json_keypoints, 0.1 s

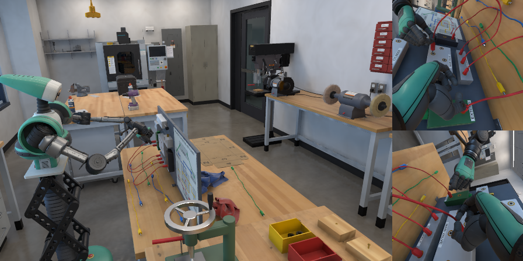R 577 53 221, 50 19 -85, -9 98 17, 0, tips 16 36 105, 19 50 108, 7 44 65, -10 42 58, -22 42 52. L 575 227 154, 59 -9 -80, -8 98 -17, 7, tips 18 -32 107, 18 -63 108, 7 -43 74, -10 -40 66, -21 -40 59. Base. Camera 374 -1691 854, 27 91 -31, 96 -29 -4
{"right": {"points": [516.9, 30.6, 322.4, 577.6, 43.7, 219.2, 575.8, 63.3, 222.6], "thumb": [16.2, 35.7, 105.5], "index": [19.2, 50.0, 108.4], "middle": [6.7, 44.2, 65.2], "ring": [-9.8, 41.9, 58.1], "little": [-21.5, 41.6, 52.2]}, "left": {"points": [503.5, 236.9, 250.2, 573.8, 239.6, 152.0, 575.9, 213.4, 156.5], "thumb": [17.7, -31.5, 106.7], "index": [17.7, -63.1, 107.6], "middle": [6.5, -43.4, 73.6], "ring": [-10.0, -40.2, 66.1], "little": [-21.2, -39.6, 59.1]}, "base": [0.0, 0.0, 0.000]}

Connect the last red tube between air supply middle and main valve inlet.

{"right": {"points": [527.0, 33.0, 322.6, 588.2, 46.8, 219.8, 586.3, 66.4, 223.3], "thumb": [18.2, 40.7, 104.5], "index": [20.3, 44.8, 104.4], "middle": [6.6, 44.4, 64.7], "ring": [-9.8, 42.9, 57.1], "little": [-21.5, 41.8, 51.9]}, "left": {"points": [503.9, 240.5, 241.0, 573.9, 243.5, 142.6, 576.1, 217.0, 147.1], "thumb": [17.8, -31.6, 106.7], "index": [17.5, -62.7, 107.6], "middle": [6.5, -43.5, 73.8], "ring": [-10.1, -40.4, 65.3], "little": [-20.9, -39.6, 59.2]}, "base": [-0.1, 0.1, 0.000]}
